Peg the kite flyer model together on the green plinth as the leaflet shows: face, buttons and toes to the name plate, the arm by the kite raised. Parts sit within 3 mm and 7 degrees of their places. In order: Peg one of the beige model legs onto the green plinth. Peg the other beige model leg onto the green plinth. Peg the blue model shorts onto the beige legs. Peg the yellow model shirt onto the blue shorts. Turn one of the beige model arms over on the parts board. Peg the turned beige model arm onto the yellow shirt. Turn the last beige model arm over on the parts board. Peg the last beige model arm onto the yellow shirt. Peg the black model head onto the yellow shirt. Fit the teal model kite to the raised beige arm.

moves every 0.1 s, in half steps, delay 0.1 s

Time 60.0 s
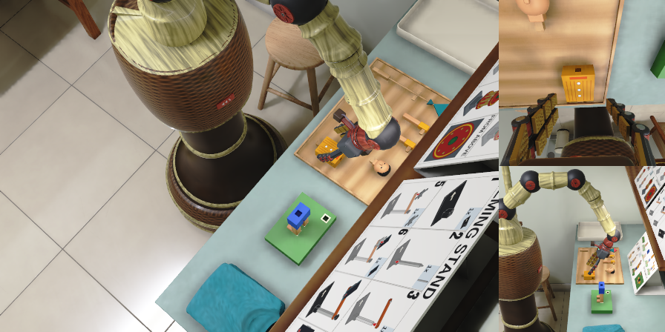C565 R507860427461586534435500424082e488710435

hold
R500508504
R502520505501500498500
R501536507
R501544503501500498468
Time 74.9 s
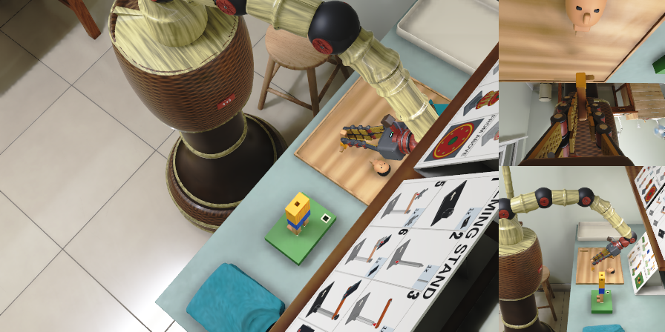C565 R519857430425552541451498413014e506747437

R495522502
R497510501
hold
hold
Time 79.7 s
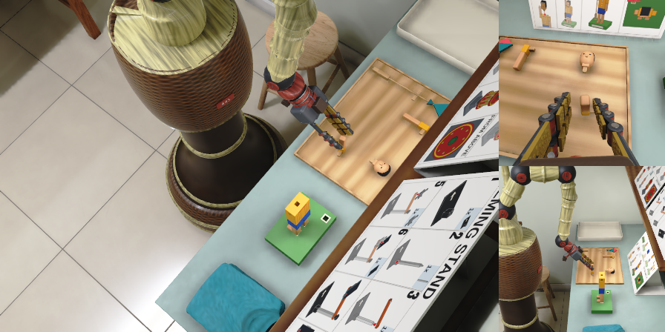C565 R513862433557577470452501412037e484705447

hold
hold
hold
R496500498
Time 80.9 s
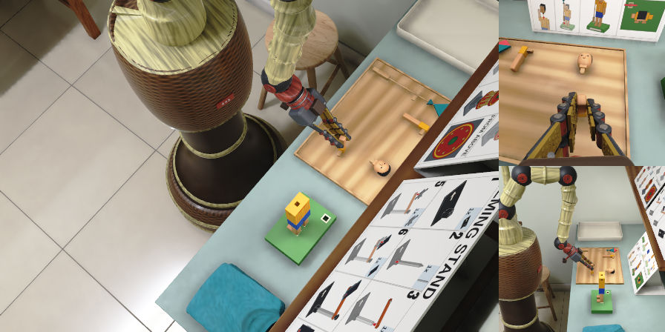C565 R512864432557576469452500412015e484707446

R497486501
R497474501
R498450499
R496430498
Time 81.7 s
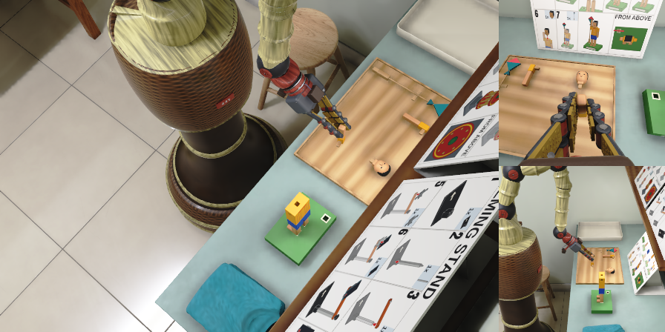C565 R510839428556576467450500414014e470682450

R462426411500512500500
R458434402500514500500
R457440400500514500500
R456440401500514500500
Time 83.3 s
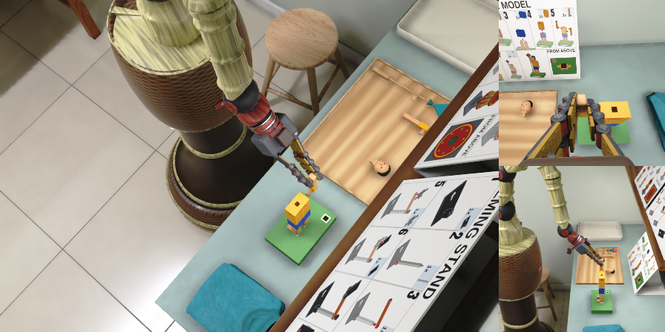C565 R491818385550576458435501424014e440665438

R489496495498504499500
R488496494
R490496493
R490496493
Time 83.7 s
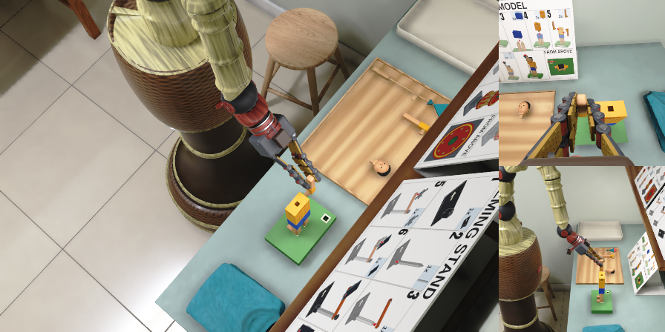C565 R489818384550575457434501425014e439665438

R490498493
R490498493
R490498493
R490496493
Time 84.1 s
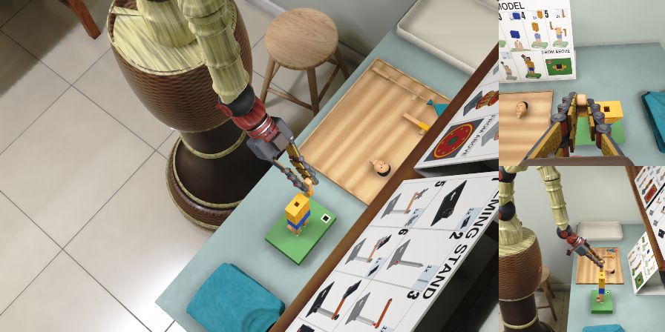C565 R488818382550575457434501425014e438665437

R490496493
R491498495
R495500497
hold
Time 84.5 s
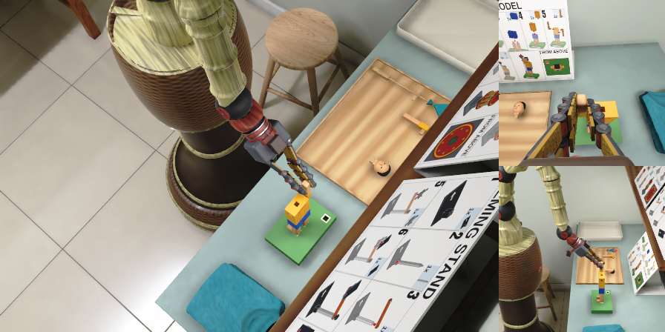C565 R486818381550575457434501425014e438665436

hold
hold
R497498501500500500512
hold
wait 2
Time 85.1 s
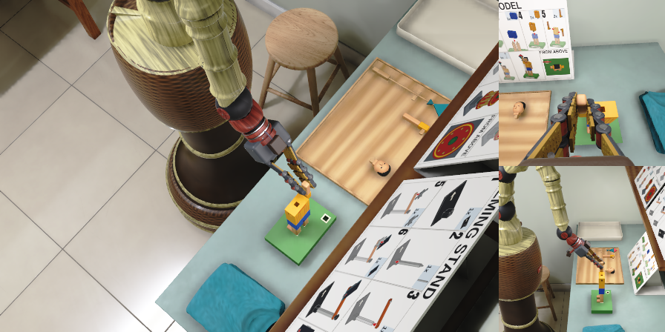C565 R486818381550575457434501425015e438665436

hold
R497496501
hold
hold
R495492504
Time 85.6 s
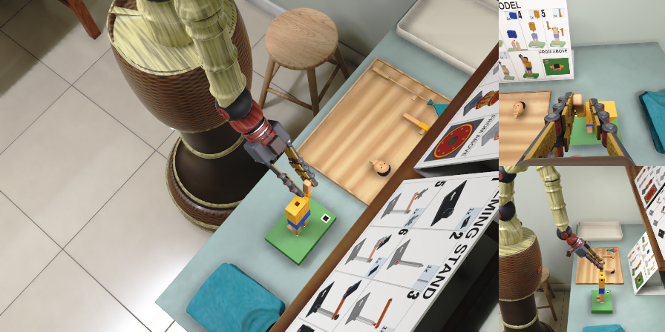C565 R486818380550575457434501425026e437665436

R491486509
R482474513
R474462520
R469450525
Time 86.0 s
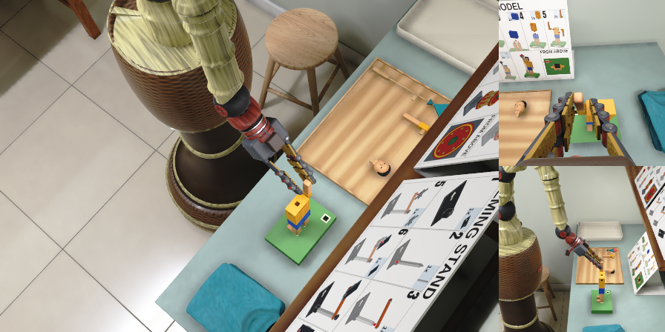C565 R484815382550575457434501425026e434661440

R470444528
R489450530501500503513
R521470542503502508500e510474547
R557498556505504512500e541492539
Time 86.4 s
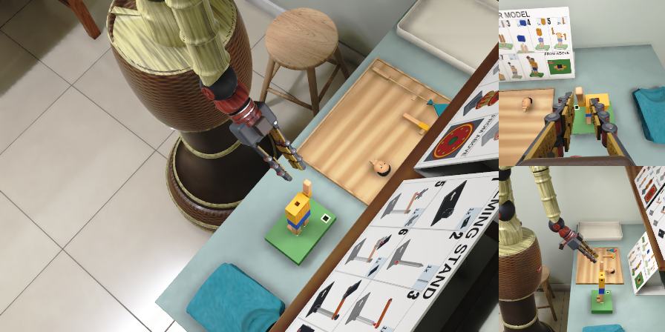C565 R480805389549576457434500425026e430653451

R581526561507504513500e565510522
R589546563511500514500
R589550563516496513500
R586548564520494513500
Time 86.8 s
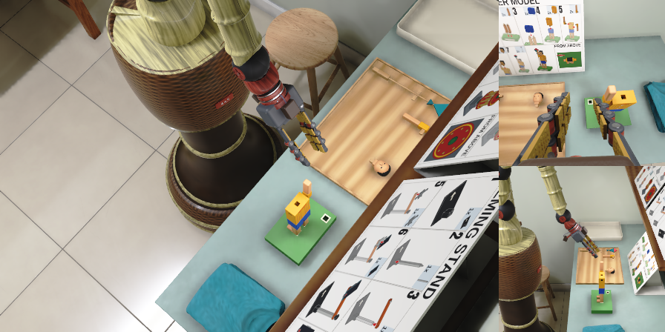C565 R497812401540583461433497426039e445657455

R585548563524494514500
R569538553522496514500
R545522534515496510500
R524510519510498507500
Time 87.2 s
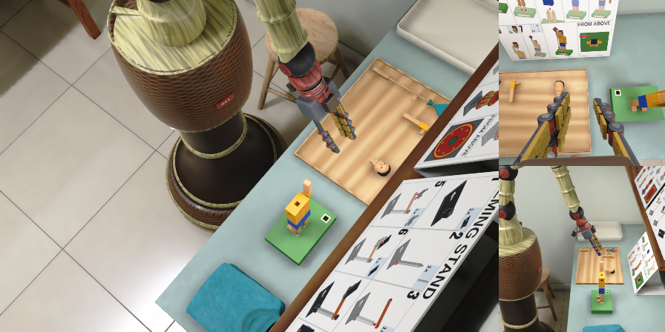C565 R513822413531592475435502424039e457662455

R515506514506498505500
R517506515506498505500
R520508514506500505500
R520508513506500505500
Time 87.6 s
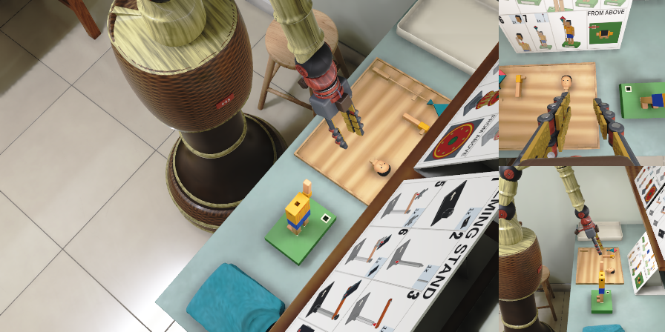C565 R517824416527594481436503423039e463663453

R520508514506500505500
R519508516506500505500
R528516525510500512500
R552530542518498522500
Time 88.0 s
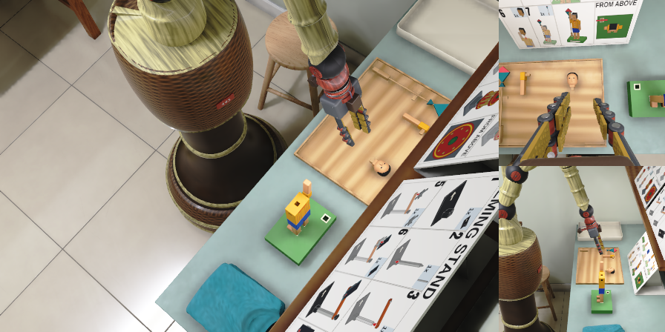C565 R522827419523596486436504423039e469665452

R577544555522498531500
R590550561522500536500
R587550562517502538500
R583548562514500539500
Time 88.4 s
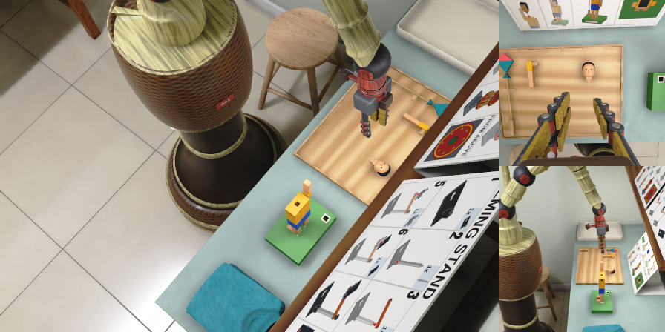C565 R538836430500600500436500423039e489681455

R583546562513500536500
R583546562515500532500
R577548560520500526500
R569548553532504516500
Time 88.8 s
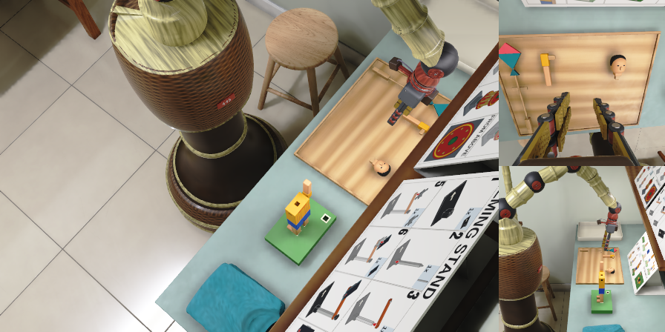C565 R556847443473596510437490423039e507707459

R555550542534506508500
R532556525523504503500
R513554514512502499500
R502538505504502497500
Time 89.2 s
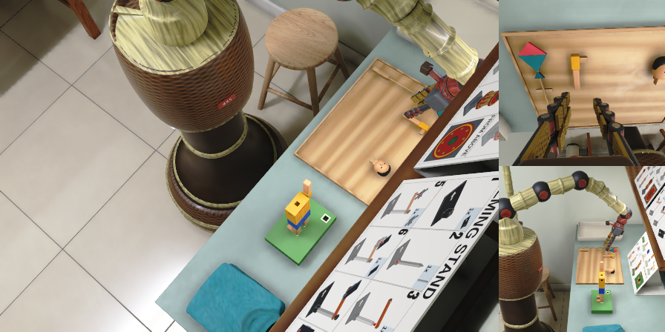C565 R567859451466590528436499423039e513729456

R497520501
hold
R498500499
hold
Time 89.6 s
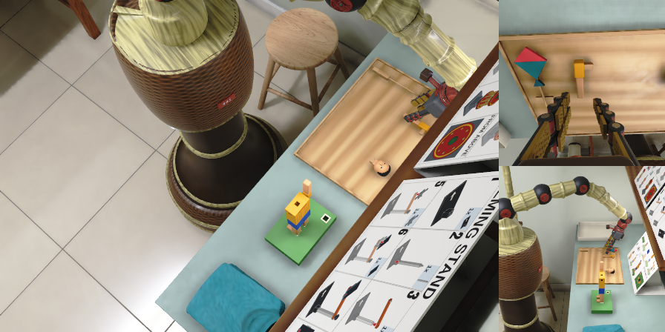C565 R567863451467590529435500424039e513731456

hold
R497504501
R498516504
R498532504
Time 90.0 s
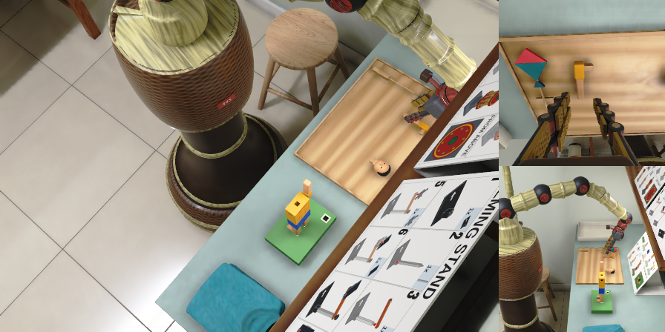C565 R567864451467590529435500424039e514733456

R498540504500500500469
R499534502
R497522501
R497508501
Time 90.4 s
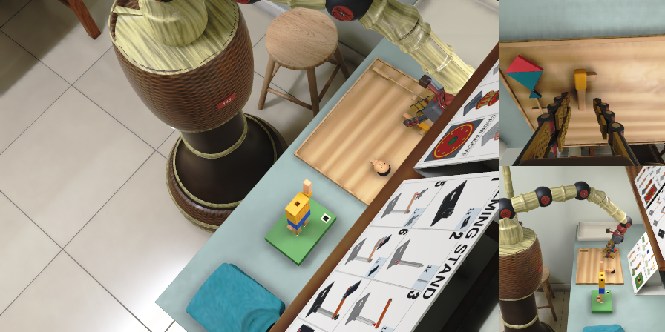C565 R568872452466590529435500424039e514740456

R495500502
hold
hold
hold
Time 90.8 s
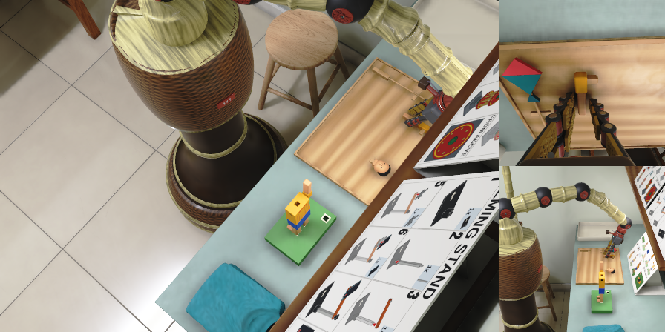C565 R568873452467590529435500424016e514740456

hold
hold
hold
hold
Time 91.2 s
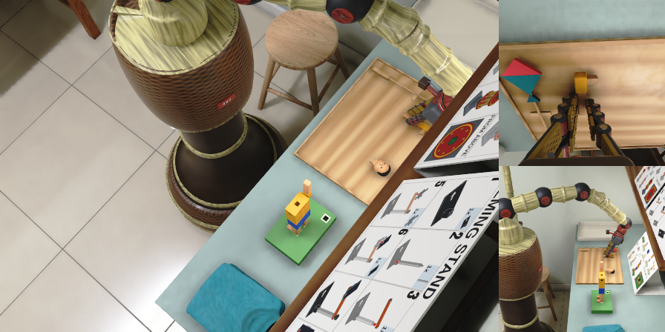C565 R568873452467590529435500424014e514740456

hold
hold
R496494500
hold
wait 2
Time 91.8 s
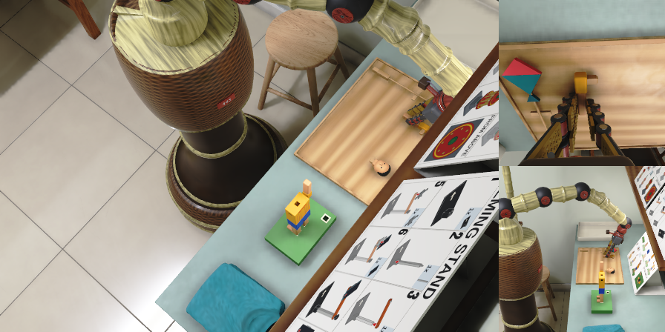C565 R568873452467590529435500424014e514740456

R497486501
R497470501
R497446501
R495430502499498497500
R489430499491488491500
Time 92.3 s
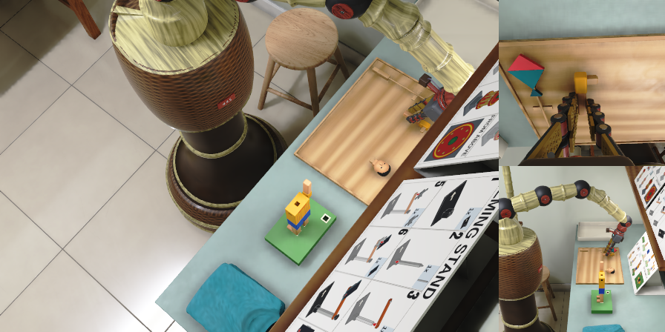C565 R568866452467590528435501424014e513731456

R483446498480478486500
R480472499475472478500
R480490499473468473500
R479502498481466468500
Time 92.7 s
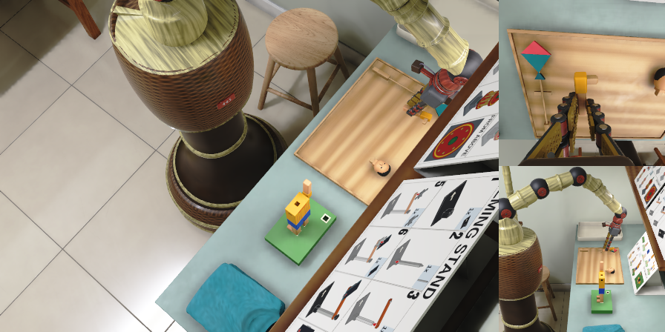C565 R565858451476596512448497415014e510712463

R479502498488466462500
R477502497491466460500
R477500497489466461500
R478500500486466461500
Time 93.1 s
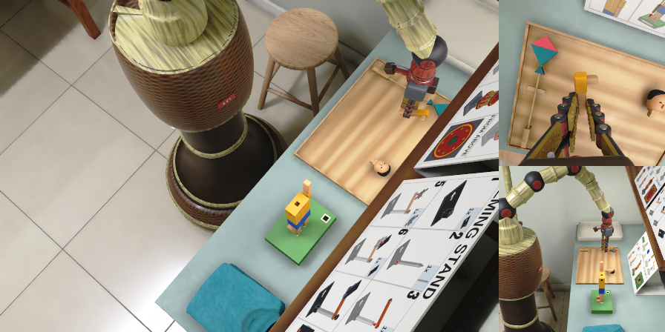C565 R561859451502600499470500405014e503699465

R478502500485468463500
R478502500486468461500
R478502500486468461500
R474502503479470462500
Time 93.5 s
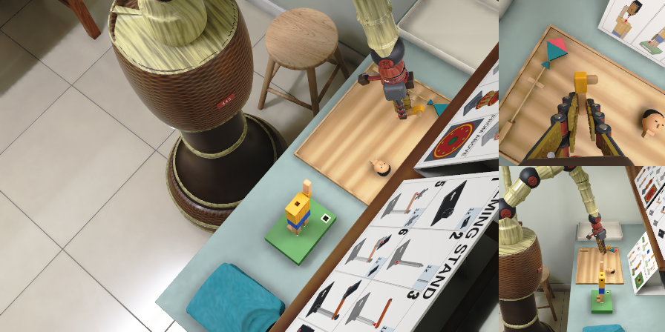C565 R557860450531595493492495400014e499695464

R474502498473474464500
R471504494481472463500
R474504498496468464500
R479502501512464468500
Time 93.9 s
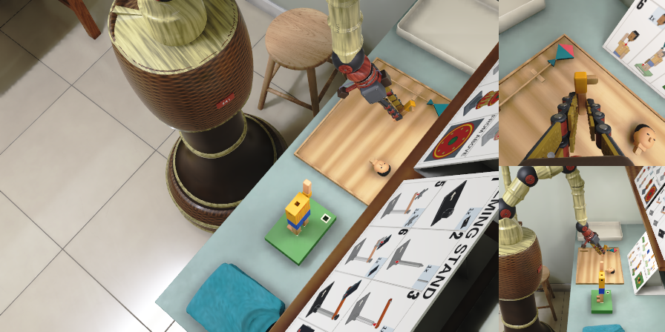C565 R552861450556582489510480402014e498701459

R482500500523462472500
R484502501531460475500
R483502503530460477500
R485500503530460477500
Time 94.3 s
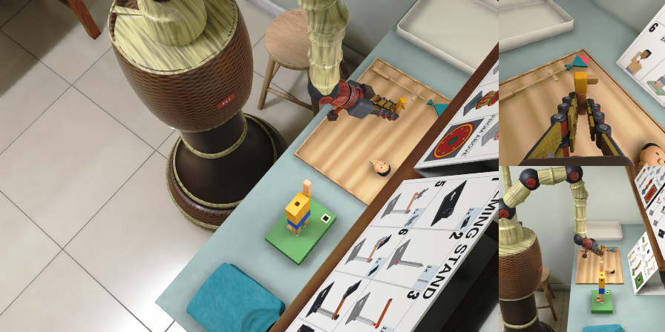C565 R549861450570569518532491406014e492710439

R486500502528460476500
R485502499527462478500
R483506498522466480500
R485520499514474482500
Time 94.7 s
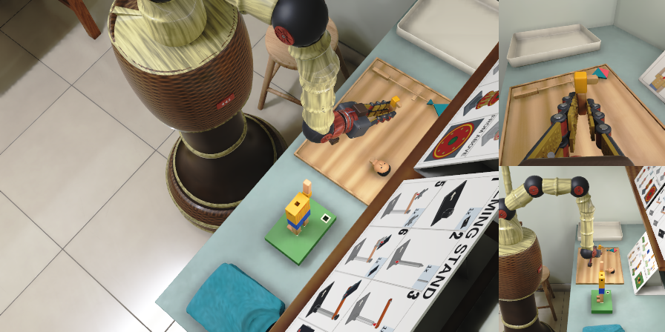C565 R547862451571550549556501417014e487724423

R487534498506484488500
R491536500501494494500
R496526500499500497500
R497514501
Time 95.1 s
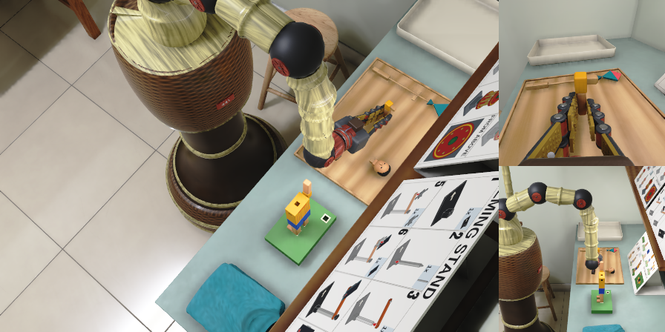C565 R545868451569542558564500423014e487735419

hold
hold
hold
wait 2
R498496499
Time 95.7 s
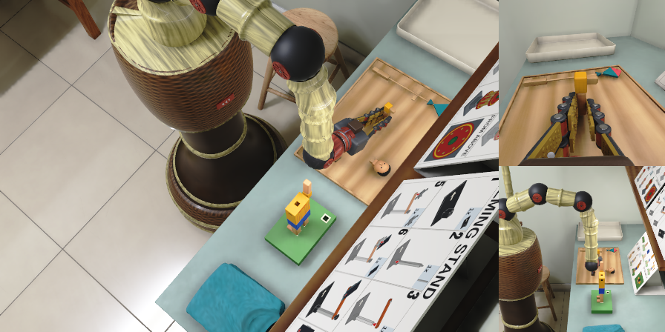C565 R545870451570543558564500423014e487735419

hold
hold
R497498501
hold
hold
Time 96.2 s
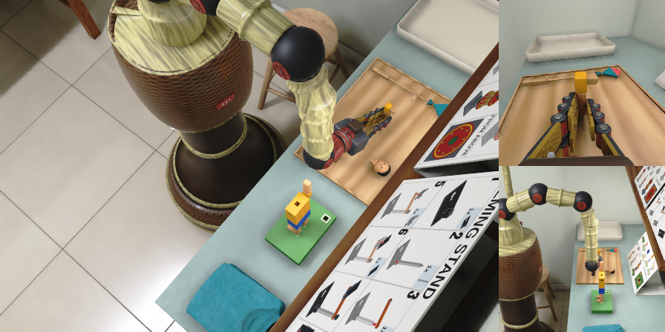C565 R545870451569543558564500423014e487736419

R500498500502500501500
R498502499
R498504499502500501500
R497504501
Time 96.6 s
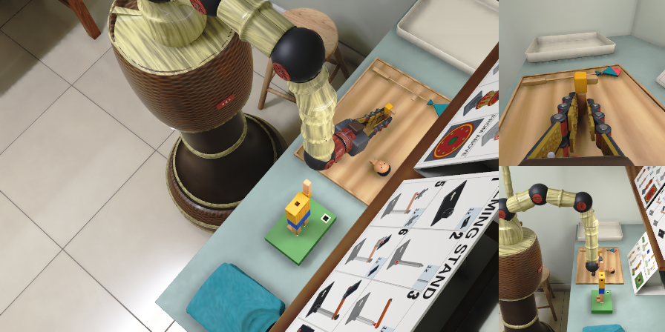C565 R545871451569542558564501423014e487737419

R497504501
R497506501
R497504501
R497496501
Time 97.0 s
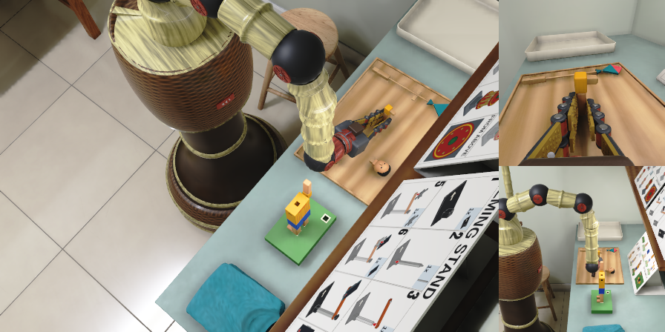C565 R545872451569542559564501423014e487738418

hold
hold
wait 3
R498496499500500500536
hold
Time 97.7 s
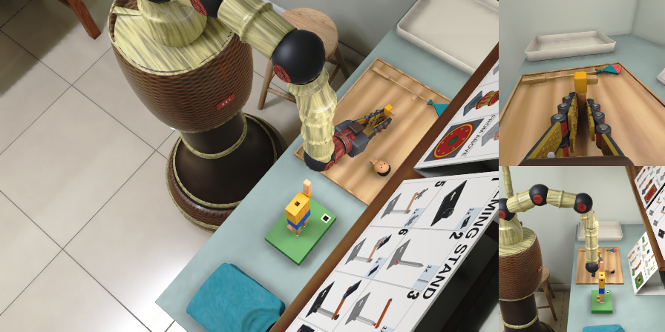C565 R545872451569542558564502423014e487738419

hold
hold
hold
hold
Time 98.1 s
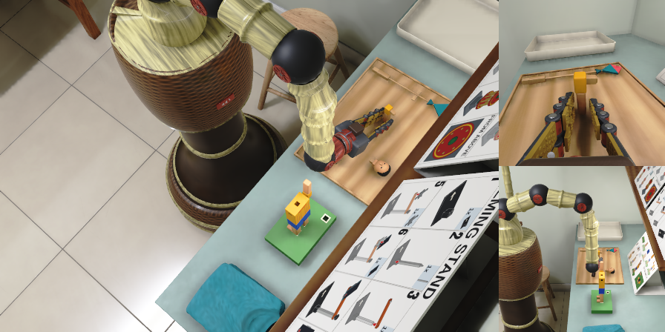C565 R545872450569543558564502423034e487738419

hold
hold
hold
R497496501500504500500
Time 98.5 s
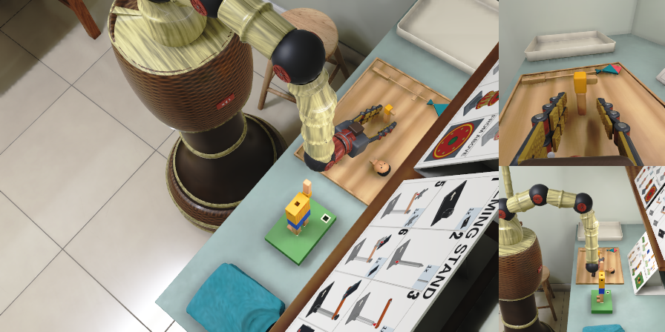C565 R545872450569543558564502423050e487738419

R496494503500510500500
R497490505501518498500
R498486508502528496500
R498484508502540496500
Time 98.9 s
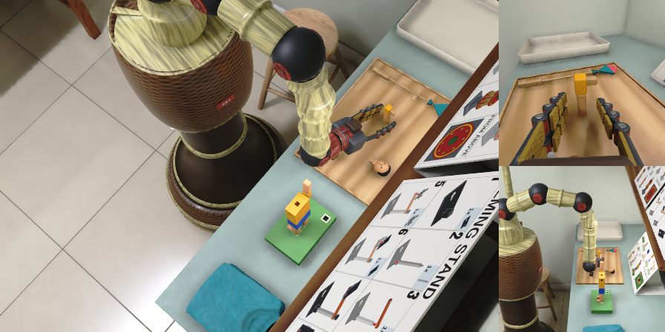C565 R545871451576542550554502416050e487737421

R496482512502548496500
R496480512502554496500
R496480512500558496500
R497482510500562496500
